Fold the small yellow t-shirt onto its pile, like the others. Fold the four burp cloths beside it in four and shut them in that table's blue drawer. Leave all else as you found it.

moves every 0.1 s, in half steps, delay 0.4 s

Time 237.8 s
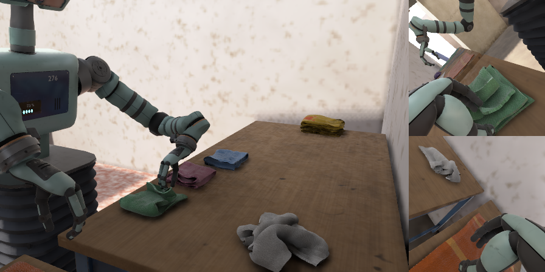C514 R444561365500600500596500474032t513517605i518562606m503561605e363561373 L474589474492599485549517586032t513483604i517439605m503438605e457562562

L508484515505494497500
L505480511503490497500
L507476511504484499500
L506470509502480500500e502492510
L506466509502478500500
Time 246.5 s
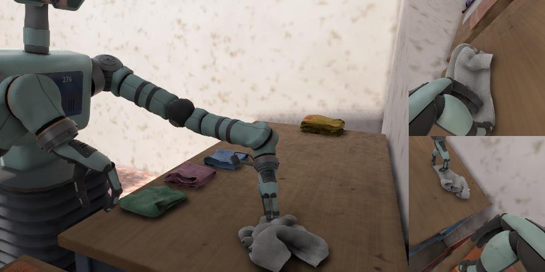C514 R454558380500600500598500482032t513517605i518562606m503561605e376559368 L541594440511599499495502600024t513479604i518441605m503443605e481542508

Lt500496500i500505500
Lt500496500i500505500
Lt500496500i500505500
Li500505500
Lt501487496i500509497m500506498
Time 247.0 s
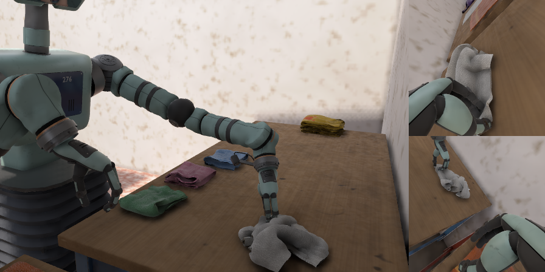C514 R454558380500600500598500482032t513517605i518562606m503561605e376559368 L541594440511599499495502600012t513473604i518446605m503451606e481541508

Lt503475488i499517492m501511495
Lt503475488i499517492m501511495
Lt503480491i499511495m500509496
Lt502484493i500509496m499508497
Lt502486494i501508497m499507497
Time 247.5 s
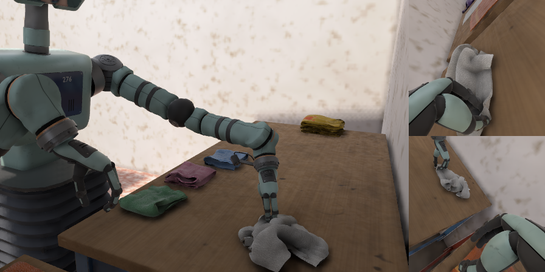C514 R454558380500600500598500482032t513517605i518562606m503561605e376559368 L541594440511599499495502600003t513468604i518452605m503454605e481541508

Lt502488496i501506498m501506498
Lt501490497i500505499
Lt501492497i500504499m501505498
Lt501493498i500503499
Lt500495498i500502499m500504498
Lt500496499m500503499
Li500501500
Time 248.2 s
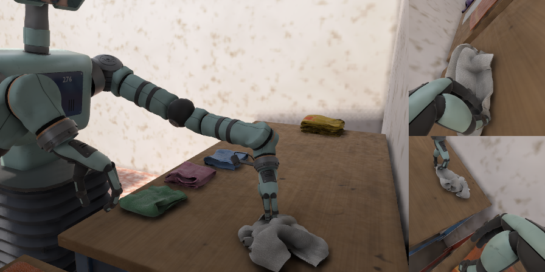C514 R454558380500600500598500482032t513517605i518562606m503561605e376559368 L541594440511599499495502600002t513468604i518453605m504454606e481541508

Lt500494499i500502500m500504499
Lt500493498i500503499
Lt500494498i500502499
L497498503t500496499
L496482501498500500500t500497499i500501500m500503499
L496462501494498501500
L495440497492494502500t500497499i500501500
L495424495490494502500t500498500i500501500
L494418491488492503500m500502499
L493418489488490503500
L493420489486490502500
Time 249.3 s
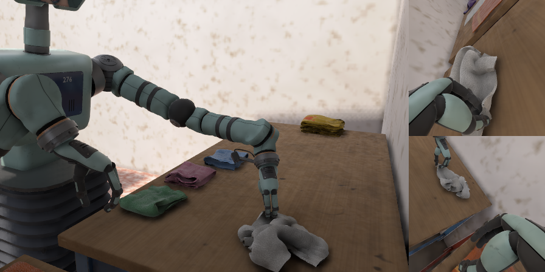C514 R454558380500600500598500482032t513517605i518562606m503561605e376559368 L541591439510599497495504600003t513469605i518452605m504455606e481542510

L493420487485490500500m500503499
L493422489485490500500
L494420491486490502500
L492420494486492502500t500497499
L493420498487492499500
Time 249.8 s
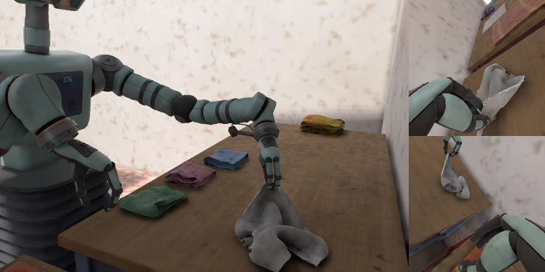C514 R454558380500600500598500482032t513517605i518562606m503561605e376559368 L540570436509599487486514598004t513470605i518452606m503455606e484539516

L492420500487492499500
L491418504488494501500
L489418505488494501500
L487418505488494501500e509470510
L485420506488494501500
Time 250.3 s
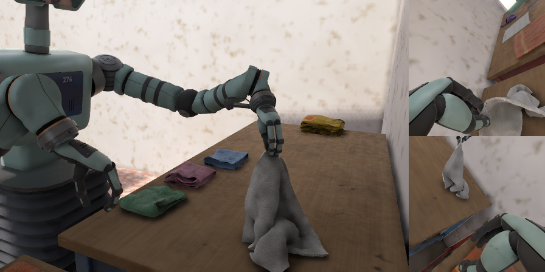C514 R454558380500600500598500482032t513517605i518562606m503561605e376559368 L538548433511596476477526594004t513470605i518452606m503455606e487535519

L485420508489494499500
L484422508491496498500
L482424511491496498500
L479426516491494498500
L476428520493494498500
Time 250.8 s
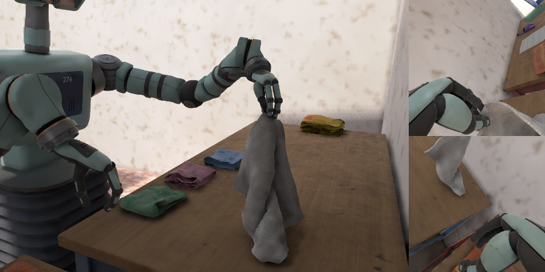C514 R454558380500600500598500482032t513517605i518562606m503561605e376559368 L536526433512593466471536589004t512470605i518452606m503455606e489527523

L473428525493494498500
L472428530493496498500
L469430533495496497500
L468432535496496499500
L470440536496496499500
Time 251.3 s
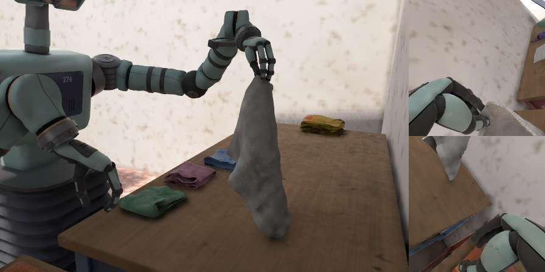C514 R454558380500600500598500482032t513517605i518562606m503561605e376559368 L531506436516590460468544584004t512470605i518452605m503455606e491520526

L473448534496496499500
L478460526
L482470519498500499500
L488482511
L495492505500500500500
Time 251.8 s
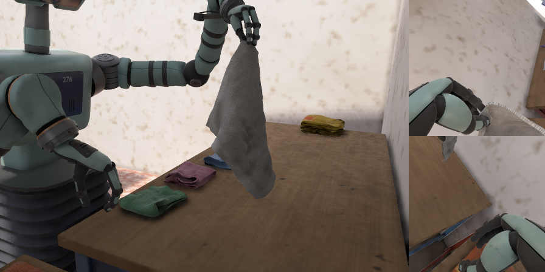C514 R454558380500600500598500482032t513517605i518562606m503561605e376559368 L523487445520587456465549580003t512470605i518452605m503455606e491511533

hold
hold
hold
hold
hold
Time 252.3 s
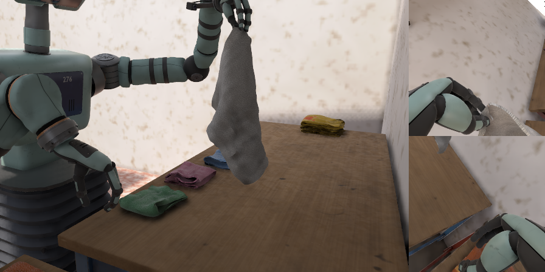C514 R454558380500600500598500482032t513517605i518562606m503561605e376559368 L520481449521587454464550579003t512470605i518452605m503455606e491508537

B500501500
B499505500
L499498502 B498510500
B497516500
B496523500
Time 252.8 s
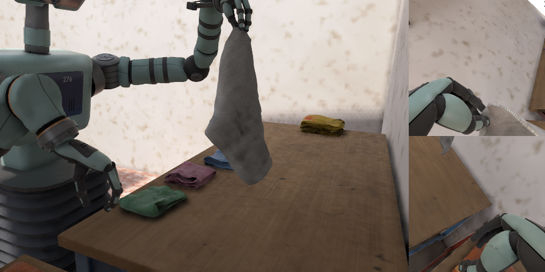C514 R454558380500600500598500482032t513517605i518562606m503561605e376559368 L520481449521587455464550579003t512470605i518452605m503455606e491508537

B495529500
B494534500
B492540500
B491545500
B491549499
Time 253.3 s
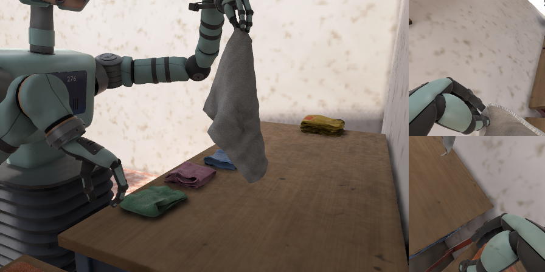C514 R456558387500600501598500482032t513517605i518562606m503561605e378559375 L521481455521587455464550579003t512470605i518452605m503455606e493508544

B491553499
B489557500
B488561500
B488564500
B488566500
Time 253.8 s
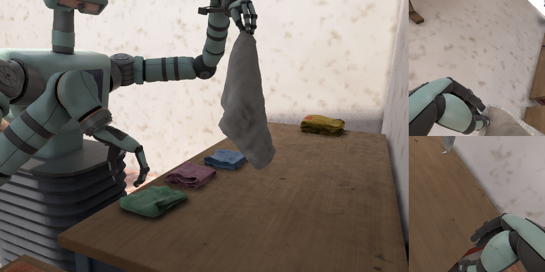C514 R462558410500600500598500482032t513517605i518562606m503561605e384559397 L527481478521587455464550579003t512470605i518452605m503455606e499508566

B488568500
B487569500
B487569500
B487570499
B487570499
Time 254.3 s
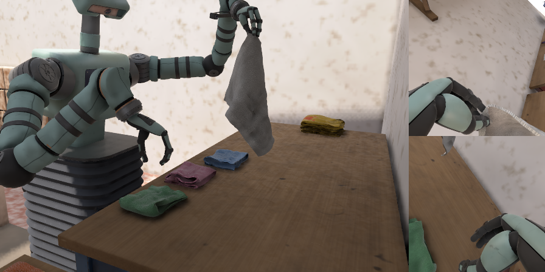C514 R470558440500600500598500482032t513517605i518562606m503561605e392559431 L536481508521587455464550579003t512470605i518452605m503455606e508508600

B487569500
B487567500
B488566500
B488563500
B489560500
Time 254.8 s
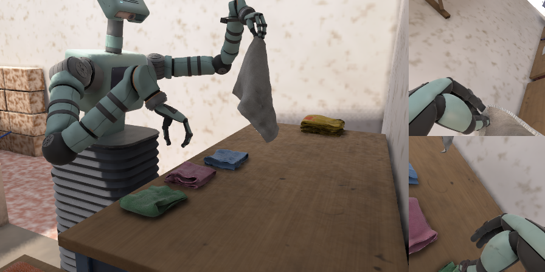C514 R480558478500600500598500482032t513517605i518562606m503561605e402559469 L546481546521587455465550579003t512470605i518452605m503455606e519508638

B489557500
B490553499
B491549499
B492544500
B493539500
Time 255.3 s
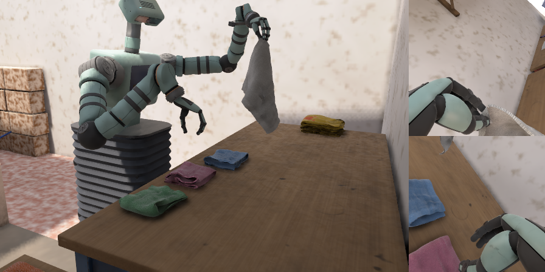C514 R491557517500600500598500482032t513517605i518562606m503561605e412559505 L557481586521587454464550579003t512470605i518452605m503455606e528508673

B494534500
B494529500
B495523500
B497516500
B499510500
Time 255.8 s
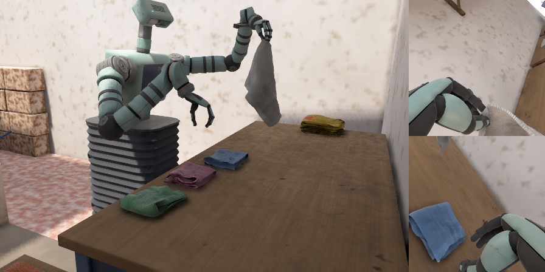C514 R498557543500600500598500482032t513517605i518562606m503561605e419559531 L564481612521587454465550579003t512470605i518452605m503455606e535508699

hold
hold
hold
hold
hold
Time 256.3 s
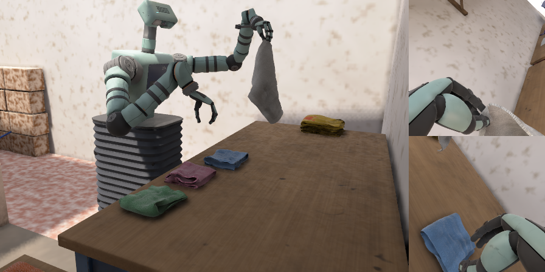C514 R500557554500600500598500482032t513517605i518562606m503561605e422559542 L567481623521586454465550579003t512470605i518452605m503455606e538508710

hold
hold
hold
hold
hold
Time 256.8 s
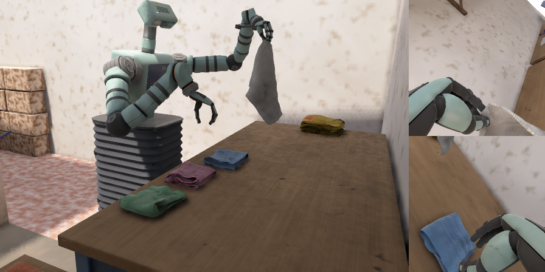C514 R501558554500600500598500482032t513517605i518562606m503561605e422559542 L567481622521587455465550579003t512470605i518452605m503455606e539508710

hold
hold
hold
hold
hold
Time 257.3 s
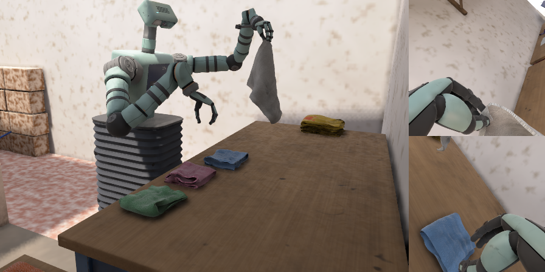C514 R501558554500600500598500482032t513517605i518562606m503561605e422559542 L567481622521587455465550579003t512470605i518452605m503455606e539508710

hold
hold
hold
hold
hold
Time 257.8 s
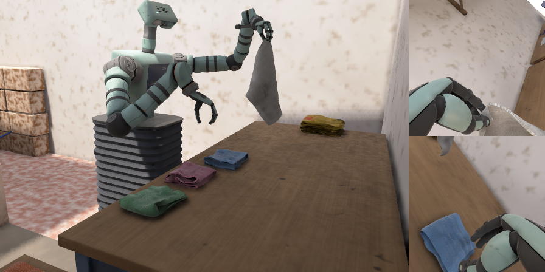C514 R501558554500600500598500482032t513517605i518562606m503561605e422559542 L567481622521587455465550579003t512470605i518452605m503455606e539508710

hold
hold
hold
hold
hold
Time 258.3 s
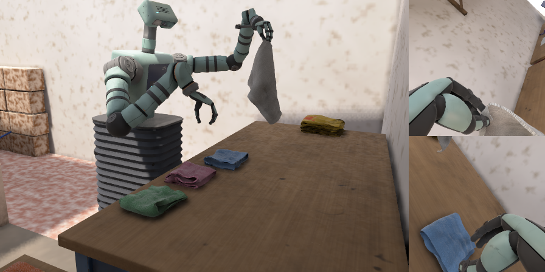C514 R501558554500600500598500482032t513517605i518562606m503561605e422559542 L567481622521587454465550579003t512470605i518452605m503455606e539508710

hold
hold
hold
hold
hold
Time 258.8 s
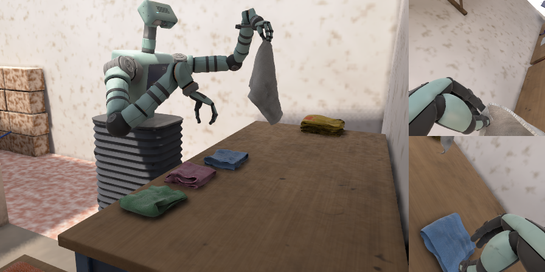C514 R501558554500600500598500482032t513517605i518562606m503561605e422559542 L567481622521587454465550579003t512470605i518452605m503455606e539508710

hold
hold
hold
hold
hold
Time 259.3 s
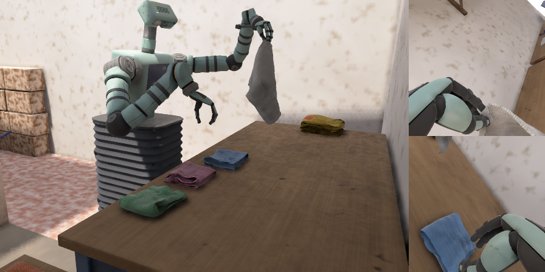C514 R501558554500600500598500482032t513517605i518562606m503561605e422559542 L567481622521587454465550579003t512470605i518452605m503455606e539508710

hold
hold
hold
hold
hold
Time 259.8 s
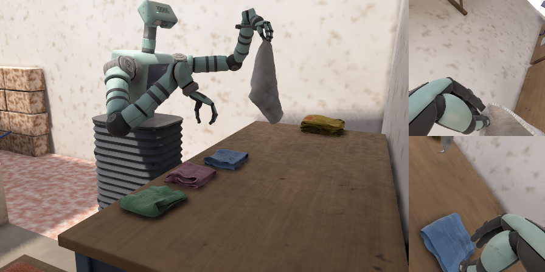C514 R501558554500600500598500482032t513517605i518562606m503561605e422559542 L567481622521587454465550579003t512470605i518452605m503455606e539508710

hold
hold
hold
hold
hold
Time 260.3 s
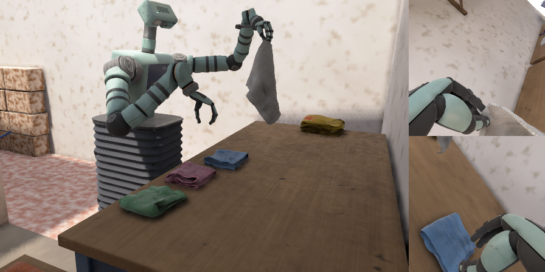C514 R501558554500600500598500482032t513517605i518562606m503561605e422559542 L567481622521587454465550579003t512470605i518452605m503455606e539508710

hold
hold
hold
hold
hold
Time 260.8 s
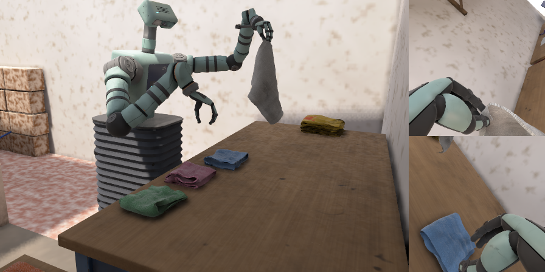C514 R501558554500600500598500482032t513517605i518562606m503561605e422559542 L567481622521587455465550579003t512470605i518452605m503455606e539508710

hold
hold
R501492506506504499500 L498496500500496500500
R506486509512510497500t500494500i500506500m500506500 L500496500500492500500
R511480512516514496500t500489500i500511500m500512500 L502498500500490500500
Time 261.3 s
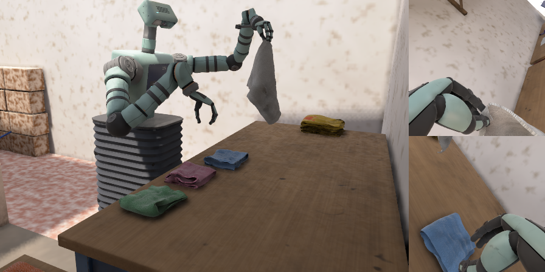C514 R501558554500600500598500482032t513517605i518562606m503561605e422559542 L567481622521587454465550579003t512470605i518452605m503455606e539508710

R515476517519516495500t500487500i500513500m500513500 L503498497500486500500
R515476519521518493500 L503496497500484500500
R515476519523518492500 L501496498500486498500
R513476519523518492500e518504508 L501496498500486498500
R514478521520518491500 L501496498500486500500
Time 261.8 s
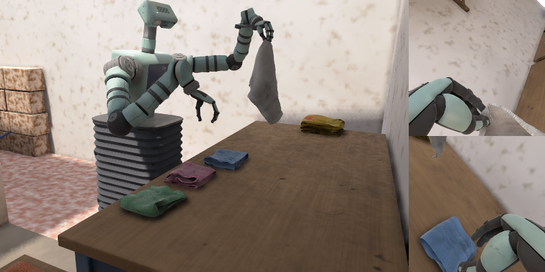C514 R502555556502600508597500475041t513513605i518567606m503566606e424558541 L567481622523587456461550577003t512470605i518452605m503455606e539507710

R514478523518518489500 L504496499500486500500
R514478523520520489500 L504496499500486500500
R512480524520520489500 L501496498500484500500
R512480524518518489500 L501498498500484500500
R512482524517518487500 L501498498500486500500
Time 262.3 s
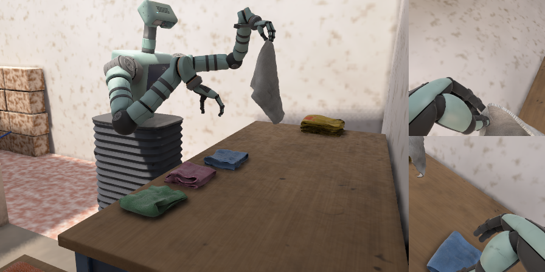C514 R507550561512595527591500459059t513503605i518575606m503575606e428557542 L569481621529587459450550571003t512470605i518452605m503455606e538505709

R513482526517520487500 L501496498500486500500
R513482526517520487500e519520524 L501496498500486500500
R513484528517518485500 L503496497500486498500
R514484530517520485500 L503498497500486498500
R512484530515520486500 L501496498500486500500
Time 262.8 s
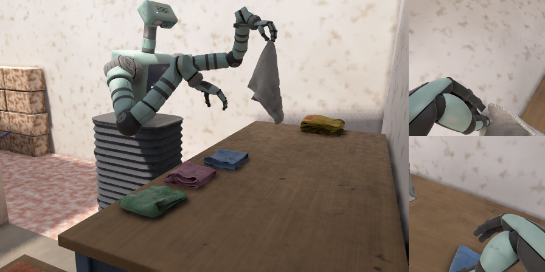C514 R512545568528587540582500443060t513503605i518576606m503575606e431559544 L570481620534587464440550563003t512470605i518452605m503455606e538503707

R512484530513520484500 L501496498500486500500
R512486530514520482500 L501496498500486500500
R514488531514520482500 L501496498500488500500
R515486533513520484500 L501498498500488500500
R513486534511520485500 L502498500500486498500
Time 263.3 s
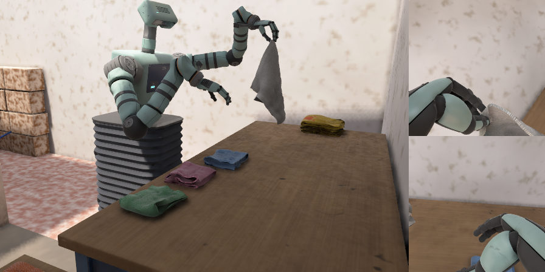C514 R517540575547575546569500428060t513503605i518576606m503575606e435564550 L572481618539587469433550554003t512470605i518452605m503455606e538501704

R513488534510520483500 L502496500500486498500
R513488536510520481500 L501496498500486500500
R514488538510520481500 L501496496500486500500
R514488538510520481500 L501498498500486500500
R513490536508520482500 L501496498500488500500
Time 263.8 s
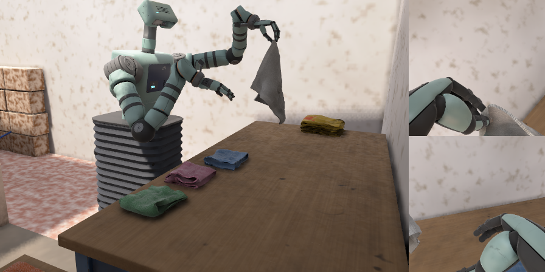C514 R522537584567561543554500416060t513503605i518576606m503575606e441570560 L573481618543586474426550545003t512470605i518452605m503455606e537499700

R513490534506520484500 L501496498500488500500
R512492530504518484500 L500498498500490500500
R508494523503512487500 L498498499500492500500
R504494517504508491500e508498508 L498496499500494500500
hold
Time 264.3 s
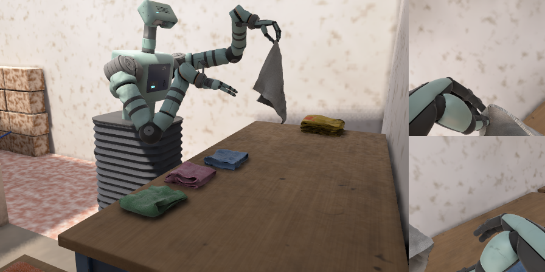C514 R526534592582545534538500408060t513503605i518576606m503575606e446574573 L575481617546587479421550536003t512470605i518452605m503455606e537497696

L498496500
R498498500
hold
hold
hold
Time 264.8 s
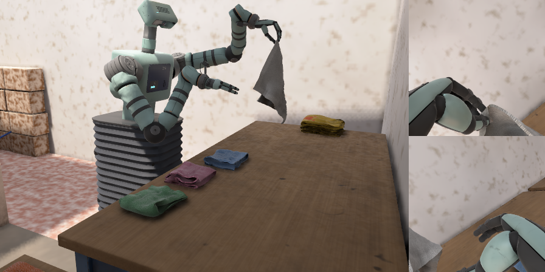C514 R530533599591534524526500403060t513503605i518576606m503575606e449575578 L575481616547587483418550530003t512470605i518452605m503455606e536496693

L496496501
R496498499
hold
hold
hold
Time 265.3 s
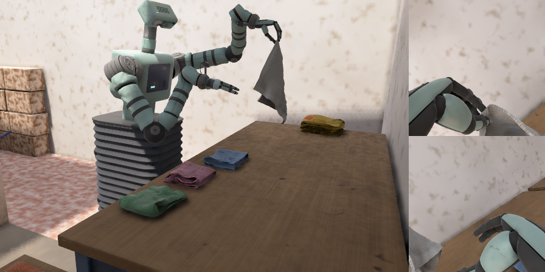C514 R530533599591534525526500403060t513503605i518576606m503575606e449575578 L575481616547587483419550530003t512470605i518452605m503455606e536496693

L496496501
hold
hold
hold
hold
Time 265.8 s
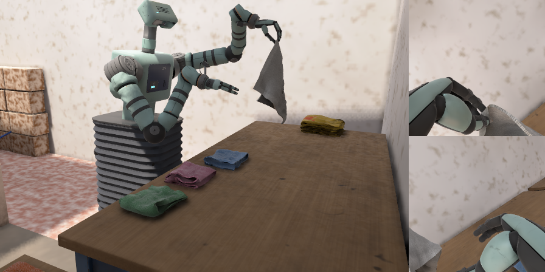C514 R529533598591534525526500404060t513503605i518576606m503575606e448575578 L575481616547587483419550530003t512470605i518452605m503455606e536496693

R504492509499506502500t500503500i500498500m500496500 L496498501
R513486517499510504500t500508500i500493500m500495500
R523482527498514507500t500509500i500491500
R529480532498518509500t500503500i500497500m500495500e550476559
R530478536498520509500t500503500i500497500m500496500e553468553
R530478536498520509500t500503499i500498499m500498499e551462547
R529478534500520508500t501515498i499490499m500495499e547460546
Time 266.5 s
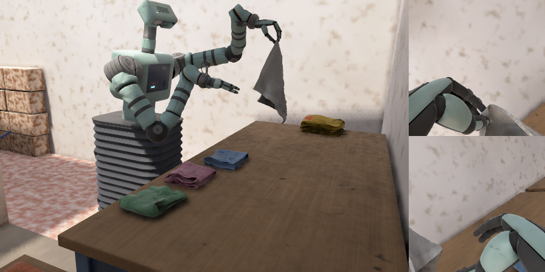C514 R531532600591536521522500403055t513505605i518573606m503572606e452574583 L575481616547587483419550530003t512470605i518452605m503455606e536496693

R527478532500518508500t500500499i500499500m500499500e542458543
R524480531500516508500t500498500i500501500e536458536
R521482526500514506500e531462531
R515484519501510504500e523470525
R510488514501508504500e515478517
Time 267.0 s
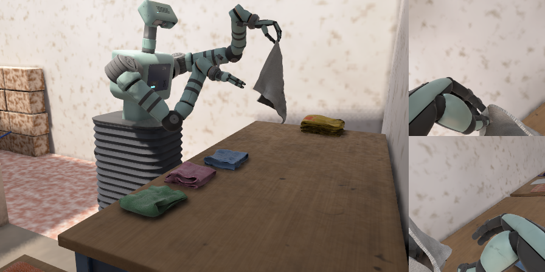C514 R540527609590544504504500400039t513514604i518565605m503567605e466565598 L575481616547587483419550530003t512470605i518452605m503455606e536496693

R504492507
hold
hold
hold
hold
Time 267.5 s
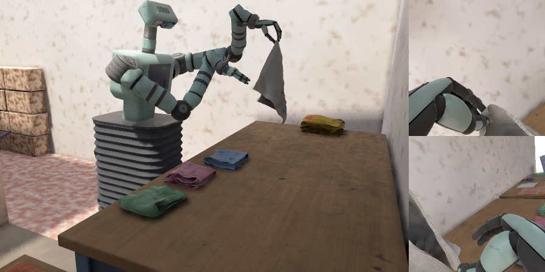C514 R546524615586550493491500400041t513513604i518566605m503566605e473556607 L575481616547587483419550530003t512470605i518452605m503455606e536496693

R498498499
R497498497
hold
hold
hold
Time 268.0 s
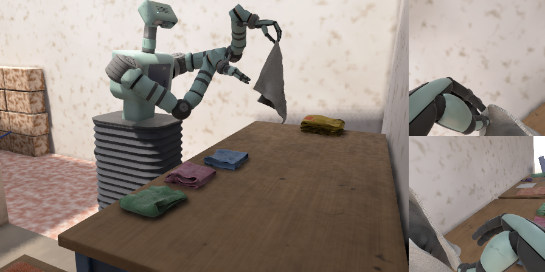C514 R546524615586550492491500400041t513512604i518566605m503566605e473556608 L575481616547587483419550530003t512470605i518452605m503455606e536496693

R504502499
R514506498
R522512498
R528516497
R532516496
R530516497
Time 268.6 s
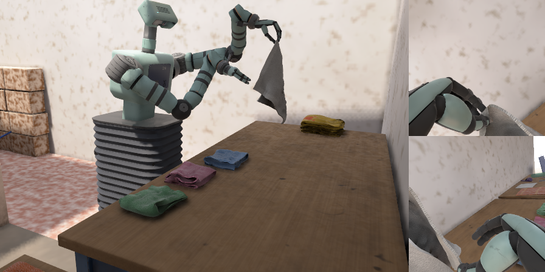C514 R546524615586550492491500400041t513512604i518566605m503566605e473556607 L575481616547587483419550530003t512470605i518452605m503455606e536496693

R522510497 L496496499
R512504497
R503502497
hold
hold
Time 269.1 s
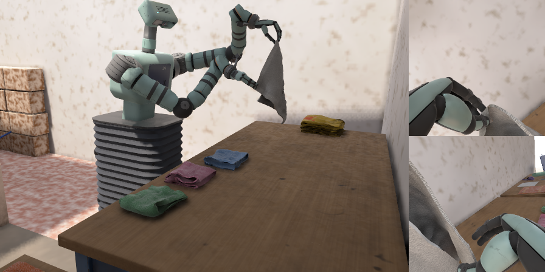C514 R555529614586550492491500400041t513512604i518566605m503566605e475553604 L575481616547587483419550530003t512470605i518452605m503455606e536496693

hold
Rt500505500i500495500m500495500
hold
Ri500495500m500495500
Rt500504500i500495500m500495500
Rt500504500i500495500m500495500
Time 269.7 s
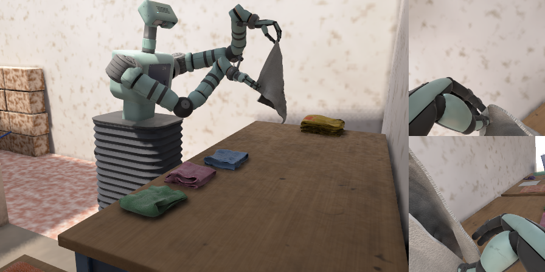C514 R558530614586550492491500400041t513512604i518566605m503566605e476553603 L575481616547587483419550530003t512470605i518452605m503455606e536496693

Ri500495500m500495500
Rt500504500i500495500m500495500
Ri500495500m500495500
Rt500504500i500495500m500495500
Rt500504500i500495500m500495500
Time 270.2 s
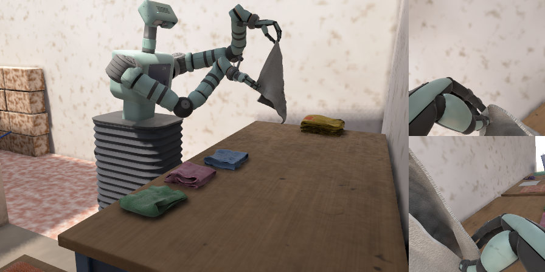C514 R558530614586550492491500400030t513518604i518560605m503560605e476553603 L575481616547587483419550530003t512470605i518452605m503455606e536496693

Rt500504500i500495500m500495500
Rt500504500i500495500m500495500
Rt500504500
Rt499504500
Rt499504500
